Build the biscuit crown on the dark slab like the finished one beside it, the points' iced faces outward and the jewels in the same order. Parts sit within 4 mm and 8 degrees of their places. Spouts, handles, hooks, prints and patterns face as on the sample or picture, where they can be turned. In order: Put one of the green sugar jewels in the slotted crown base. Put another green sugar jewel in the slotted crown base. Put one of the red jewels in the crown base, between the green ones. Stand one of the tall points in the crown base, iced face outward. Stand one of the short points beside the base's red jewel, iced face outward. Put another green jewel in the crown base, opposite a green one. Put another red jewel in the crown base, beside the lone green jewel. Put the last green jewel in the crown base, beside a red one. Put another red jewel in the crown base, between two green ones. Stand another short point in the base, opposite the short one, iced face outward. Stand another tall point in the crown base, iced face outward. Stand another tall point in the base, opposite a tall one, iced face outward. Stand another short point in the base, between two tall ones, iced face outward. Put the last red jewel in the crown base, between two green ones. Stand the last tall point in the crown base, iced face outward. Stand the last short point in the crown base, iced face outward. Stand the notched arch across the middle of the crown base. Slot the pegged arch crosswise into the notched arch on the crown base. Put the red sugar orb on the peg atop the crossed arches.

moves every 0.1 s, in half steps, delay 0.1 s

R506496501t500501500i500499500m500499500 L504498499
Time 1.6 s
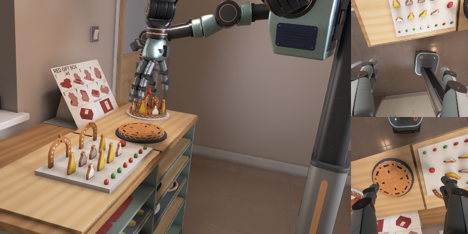C516 R475586607500600500452500412126t500425646i512574647m488574647e549498602 L488556507500600500548500588126t500575645i512426647m488426647e511435462

R508498501500504500500t500509500i500491500m500491500
R508498501500510500500t500512500i500488500m500488500
R506496501500510500500t500511500i500489500m500489500
Rt500508499i500490499m500490499
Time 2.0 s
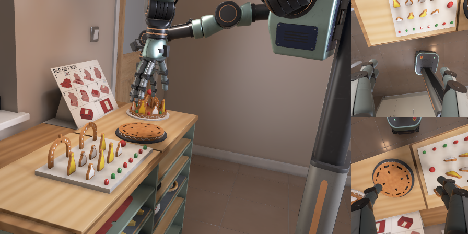C516 R475586607500600500448500415112t500435646i512564647m488564647e550498602 L488556507500600500548500588126t500575645i512426647m488426647e511435462

Rt500507500i500489500m500489500
Rt500506500i500489500m500489500
Rt500506500i500488500m500488500
Rt500507500i500489500m500489500
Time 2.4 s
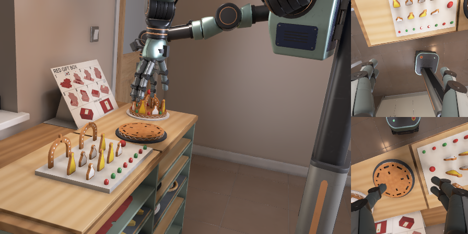C516 R475586607500600500447500415091t500443646i512552647m488552647e550500602 L488556507500600500548500588126t500575645i512426647m488426647e511435462

Rt500508500i500489500m500489500
Rt500508500i500488500m500488500
Rt500508500i500488500m500488500
Rt500509500i500488500m500488500
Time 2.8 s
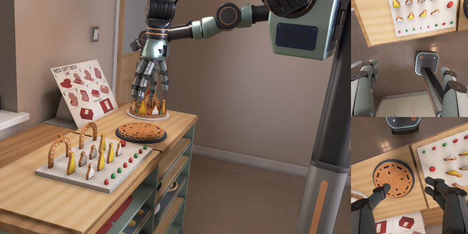C516 R475586607500600500447500415069t500452646i512538647m488538647e550500602 L488556507500600500548500588126t500575645i512426647m488426647e511435462

Rt500509500i500490500m500490500
Rt500509500i500495500m500495500
Rt500512500i500496500m500496500
Rt500512500
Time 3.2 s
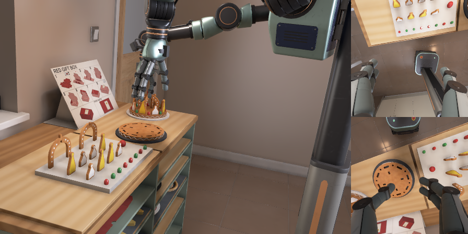C516 R475586607500600500447500415049t500462646i512528647m488528647e550500602 L488556507500600500548500588126t500575645i512426647m488426647e511435462

R509500504498502502500t500505499i500494499m500494499
R510504508498504502500t500502500i500499500m500499500
R509506515496506501500t500503500
R509512517496508501500t500503500
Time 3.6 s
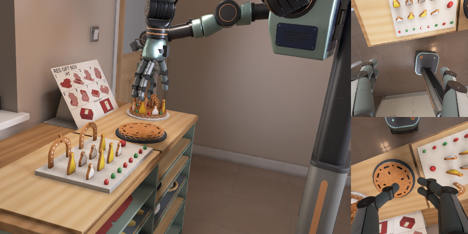C516 R475587608500600499446499416038t500470646i512525647m488525647e549498603 L488556506500600500548500588126t500575645i512426647m488426647e511435462

R514516522494510501500i500501500m500501500e512546510
R517518525494510501500e515538514
R519522529494512501500e519546513
R523524535494512501500e523548514
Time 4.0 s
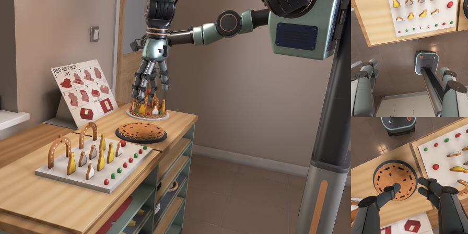C516 R476591612499600495440495420036t500472646i512526647m488526647e552507605 L488556507500600500548500588126t500575645i512426647m488426647e511435462

R529526537494514501500e525554516
R536528542494516501500e531556515
R540530544496516501500
R547534548496516501500
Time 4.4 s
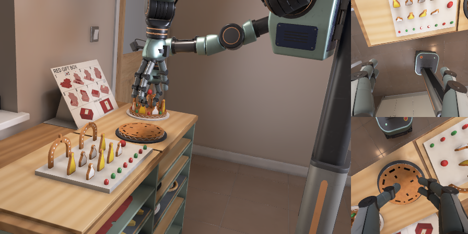C516 R482598620498600491432492427036t500472646i512526647m488526647e558518608 L488556507500600500548500588126t500575645i512426647m488426647e511435461

R554534549496516501500
R562532550496516501500
R568530549498516500500
R574530550500514500500
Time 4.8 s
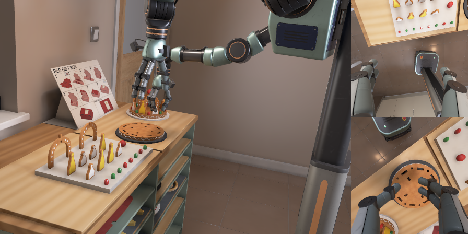C516 R492605630496599489424490436036t500472646i512526647m488526647e567531610 L488556507500600500548500588126t500575645i512426647m488426647e511435462

R580526547502514500500
R585522544502512498500
R586516537502510498500
R590512535502508500500
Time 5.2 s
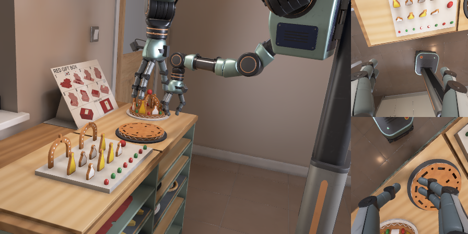C516 R508610640496599490418491443036t500472646i512526647m488526647e581544611 L488556507500600500548500588126t500575645i512426647m488426647e511435461

R590508528504508499500
R590504524504506497500
R589498519506504497500
R584494513506504497500
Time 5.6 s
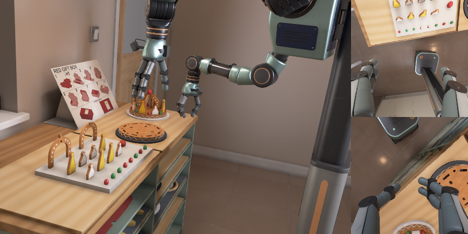C516 R526612645496600492416493447036t500472646i512526647m488526647e597553611 L488556507500600500548500588126t500575645i512426647m488426647e511435462

R579492508504502497500
R574490505504500497500
R569488502504500497500
R565486498504498497500
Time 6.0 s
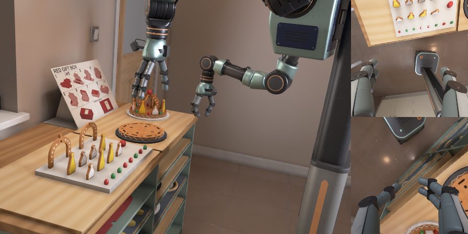C516 R542610647498600496415496448036t500472646i512526647m488526647e611558611 L488556507500600500548500588126t500575645i512426647m488426647e511435462

R558484496504498497500
R550486495504498497500
R544486494504498497500
R536488496
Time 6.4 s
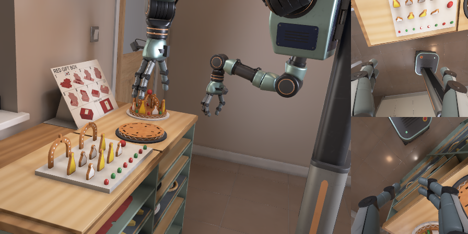C516 R553607646499600499416499446036t500472646i512526647m488526647e622559610 L488556507500600500548500588126t500575645i512426647m488426647e511435462

R528490495502498500500
R520492496
R512496498
R506498499
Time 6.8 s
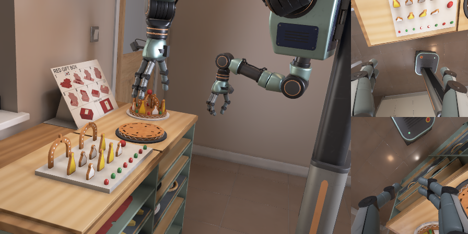C516 R558605645500600500416500445036t500472646i512526647m488526647e628560609 L488556507500600500548500588126t500575645i512426647m488426647e511435462

hold
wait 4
R504496499
hold
hold
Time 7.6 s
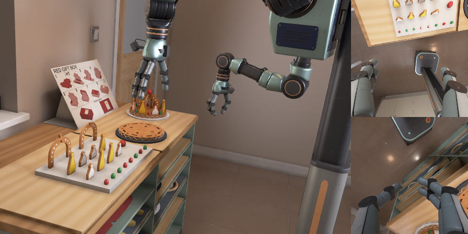C516 R558605645500600500416500445036t500472646i512526647m488526647e629560609 L488556507500600500548500588126t500575645i512426647m488426647e511435462

hold
B501501502
B503507510
L502498500 B506515523
B509524536
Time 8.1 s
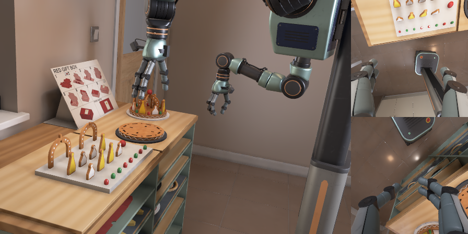C516 R557605645500600500417500445036t500472646i512526647m488526647e627560609 L488556505500600500548500588126t500575645i512426647m488426647e511435461

B512531548
B514538558
B516545567
B517549573
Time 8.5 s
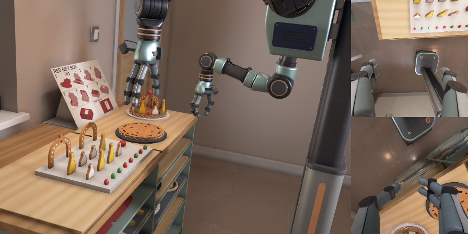C516 R534605628500600500425499434036t500472646i512526647m488526647e608560602 L483556481500600500536500593126t500575645i512426647m488426647e511435440

B518552578
B518553581
B518552579
B517551578
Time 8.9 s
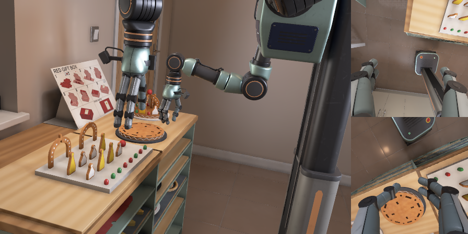C516 R499605592500600500441500420036t500472646i512526647m488526647e578560583 L482556438500600500515500599126t500575645i512426647m488426647e519435404

B516548574
B516546569
B514539560
B512533551
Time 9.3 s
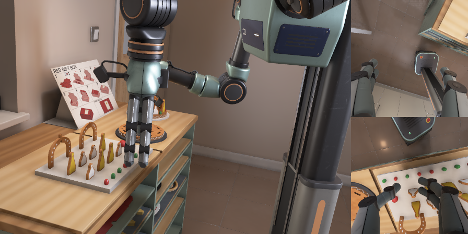C516 R475605551500600500459500409036t500472646i512526647m488526647e554560560 L491556397500600501493499600126t500575645i512426647m488426647e534435371

B510525540
B507517526
B503508513
hold
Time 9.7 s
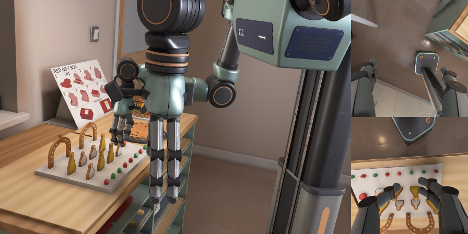C516 R465605526500600500470500404036t500472646i512526647m488526647e542560544 L499556374500600501481499598126t500575645i512426647m488426647e545435355

hold
R501500505
hold
hold
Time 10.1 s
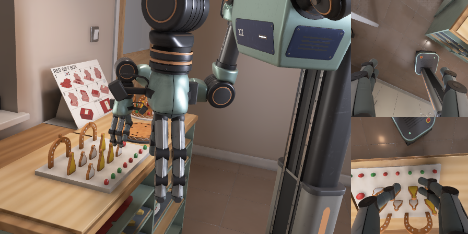C516 R465605527500600500471500404036t500472646i512526647m488526647e542560544 L500555375500600500481500598126t500575645i512426647m488426647e546435355

hold
hold
hold
hold
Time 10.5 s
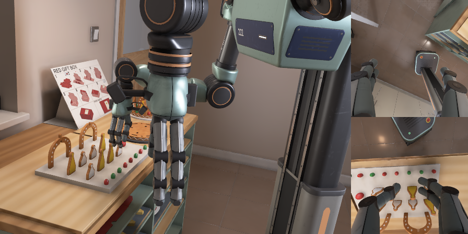C516 R464605525500600500471500404036t500472646i512526647m488526647e541560543 L500556374500600500481500598126t500575645i512426647m488426647e546435355

R504514505
R504532505
R504558505
R504572505
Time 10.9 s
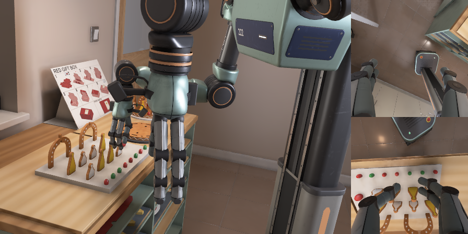C516 R465608526500600500471500404036t500472646i512526647m488526647e542560543 L500556374500600500481500598126t500575645i512426647m488426647e546435355

R504572505
R502558504
R501536503
R502518501
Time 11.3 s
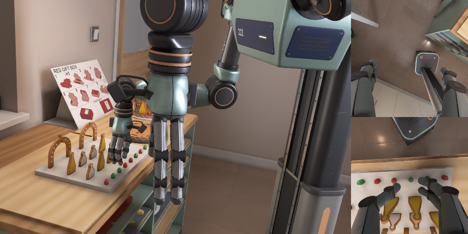C516 R465622527500600500471500404036t500472646i512526647m488526647e543560542 L500556374500600500481500598126t500575645i512426647m488426647e546435355

R500506500
hold
hold
hold
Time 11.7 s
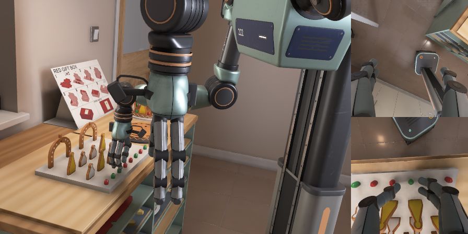C516 R465625527500600500471500404036t500472646i512526647m488526647e543560542 L500556374500600500481500598126t500575645i512426647m488426647e546435355

hold
R502508501t500508500i500491500m500491500
R501518503t500512500i500488500m500488500
R501526503t500512500i500488500m500488500
R499526502t500503500i500498500m500498500
R500518500t500504499i500496499m500496499
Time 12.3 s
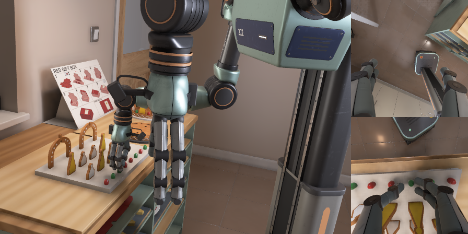C516 R465628527500600500471500404017t500482646i512516647m488516647e543560541 L500556374500600500481500598126t500575645i512426647m488426647e546435355

R502508501t500503500i500496500m500496500
Rt500503499i500497499m500497499
Rt500505498i500496498m500496498
Rt500509497i500493498m500494498
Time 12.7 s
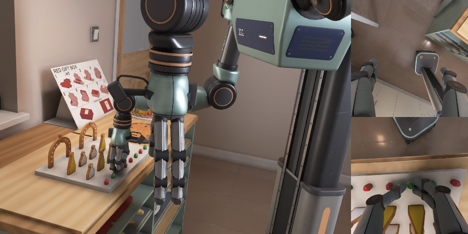C516 R465630527500600500471500404010t500485645i512513647m488513647e542560541 L500556374500600500481500598126t500575645i512426647m488426647e546435355

Ri500494498
hold
hold
R502492501i500494498m500495498
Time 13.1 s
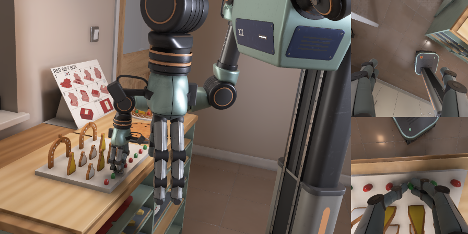C516 R465631527500600500471500404005t500488644i512511646m488510646e542560541 L500556374500600500481500598126t500575645i512426647m488426647e546435355

R502478501
R502456504
R503438511
R500434528
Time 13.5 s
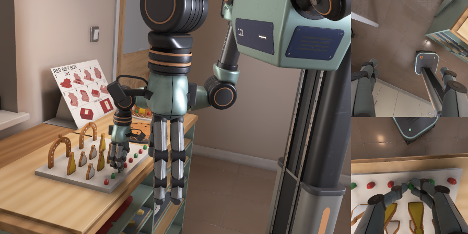C516 R465626527500600500471500404005t500488644i512511646m488510646e543560542 L500556374500600500481500598126t500575645i512426647m488426647e546435355

R498436552
R497454581
R495472605
R494490614
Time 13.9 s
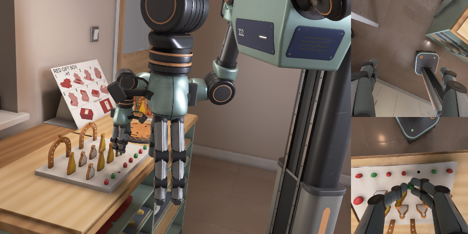C516 R464614536499600500471500404005t500488644i512511646m488510646e542558554 L500556374500600500481500598126t500575645i512426647m488426647e546435355

R494496619
R494498619
R494498619
R494498619
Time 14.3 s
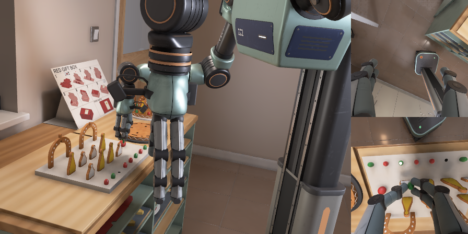C516 R463613560500600500471500404005t500488644i512511646m488510646e541547576 L500556374500600500481500598126t500575645i512426647m488426647e546435355

R497498618
R495498617
R494500619
R495504617
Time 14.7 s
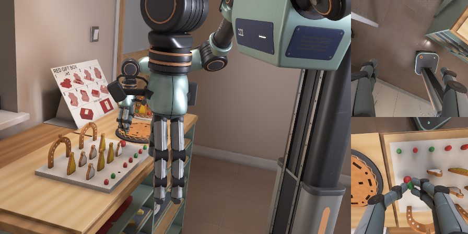C516 R461613584500600500471500404005t500488644i512511646m488510646e538535591 L500556374500600500481500598126t500575645i512426647m488426647e546435355

R494508614
R495522605
R496538592
R499542571
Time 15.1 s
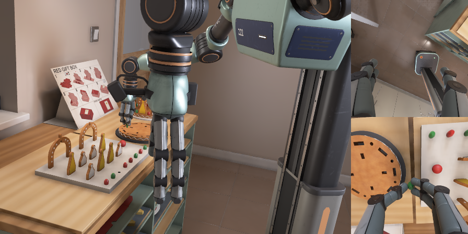C516 R460616608500600499471499404005t500488644i512511646m488510646e533530594 L500556374500600500481500598126t500575645i512426647m488426647e546435355

R499538546
R500526523
R502514508
hold
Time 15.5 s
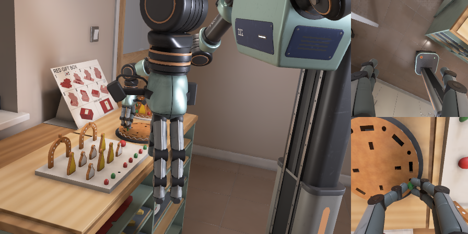C516 R459624619500600499471499404005t500488644i512511646m488510646e525532589 L500556375500600500481500598126t500575645i512426647m488426647e546435355

hold
R503498499
hold
hold
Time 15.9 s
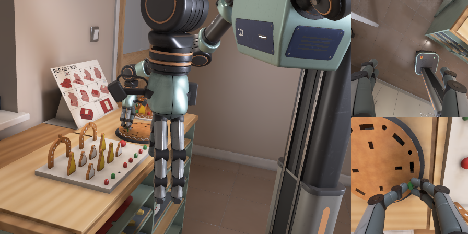C516 R459624620500600500471500404005t500488644i512511646m488510646e525533588 L500556374500600500481500598126t500575645i512426647m488426647e546435355

hold
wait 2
R502496497
hold
hold
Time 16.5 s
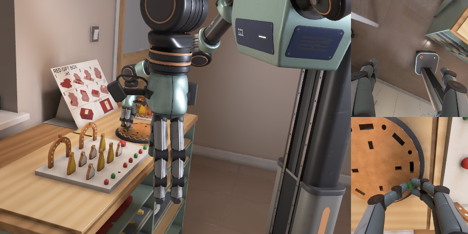C516 R459624619500600500471500404005t500488644i512511646m488510646e525533588 L500556374500600500481500598126t500575645i512426647m488426647e546435355

hold
R503500499
R501504498
R501506498
R501508498
